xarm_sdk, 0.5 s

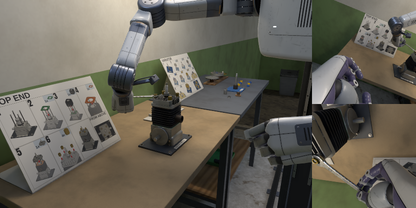R 463 -423 205, -35 -94 -6, -2 7 -100, 0, tips 15 39 125, 24 54 125, 6 54 125, -10 43 56, -22 42 51. L 411 161 251, -41 -71 -57, -86 50 0, 17, tips 17 -24 107, 17 -70 108, 6 -44 74, -10 -40 66, -22 -39 60. Base. Camera 839 453 469, -48 -83 -29, -86 50 0
right.set_servo_cartesian([463.4, -422.7, 204.9, -93.6, -2.6, 159.8])
right.set_gripper_position(2)
right.move_thumb(15.0, 39.1, 124.6)
right.move_index(23.8, 54.3, 125.4)
right.move_middle(6.4, 54.2, 125.3)
right.move_ring(-10.2, 42.8, 55.8)
right.move_little(-22.0, 42.1, 50.7)
left.set_servo_cartesian([411.1, 161.2, 251.4, 179.7, -55.0, -120.0])
left.set_gripper_position(154)
left.move_thumb(16.6, -24.3, 106.5)
left.move_index(16.9, -70.0, 107.5)
left.move_middle(6.2, -43.5, 73.9)
left.move_ring(-10.1, -39.9, 66.1)
left.move_little(-21.6, -38.7, 59.8)
base.move(0.0, 0.0, 0.0)

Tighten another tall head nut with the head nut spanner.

right.set_servo_cartesian([457.6, -435.8, 204.4, -93.6, -2.6, 152.8])
right.set_gripper_position(0)
right.move_thumb(15.1, 48.0, 121.7)
right.move_index(21.7, 47.7, 122.3)
right.move_middle(5.9, 50.3, 123.2)
right.move_ring(-10.6, 42.3, 55.6)
right.move_little(-21.3, 41.3, 51.4)
left.set_servo_cartesian([411.1, 161.3, 251.4, 179.7, -55.0, -120.0])
left.move_thumb(16.6, -24.4, 106.5)
left.move_index(16.9, -70.4, 108.3)
left.move_middle(6.2, -43.4, 73.2)
left.move_ring(-10.2, -39.9, 66.1)
left.move_little(-21.3, -38.6, 59.8)
base.move(-0.1, 0.0, 0.0)
